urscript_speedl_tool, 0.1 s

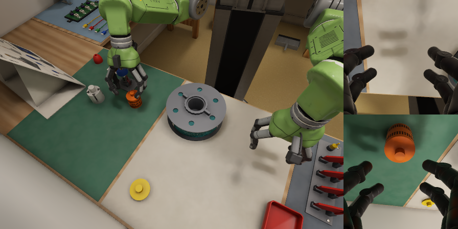R -172 477 400, -7 94 -34, 97 0 -22, 68, tips 19 -46 147, 18 38 147, -18 36 147, -18 -34 147. L 238 460 182, 0 100 0, -89 0 45, 73, tips 19 44 147, 18 -44 147, -18 -44 146, -18 44 146. Base. Camera 576, -4 85 53, 100 5 0

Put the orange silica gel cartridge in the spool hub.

speedl(in_tool([0.000, 0.000, 0.000, 0.00, 0.00, 0.00]), a=5) # right
rq_move(143) # right
set_thumb([0.000, 0.033, 0.000]) # right
set_index([0.000, 0.000, 0.000]) # right
set_middle([0.000, -0.022, 0.000]) # right
set_ring([0.000, 0.000, 0.000]) # right
speedl(in_tool([-0.004, 0.001, -0.005, -0.02, -0.02, -0.02]), a=5) # left
rq_move(108) # left
set_thumb([0.000, 0.000, 0.000]) # left
set_index([0.000, 0.000, 0.000]) # left
set_middle([0.000, 0.000, 0.000]) # left
set_ring([0.000, 0.000, 0.000]) # left
set_base([0.000, 0.000, 0.00])
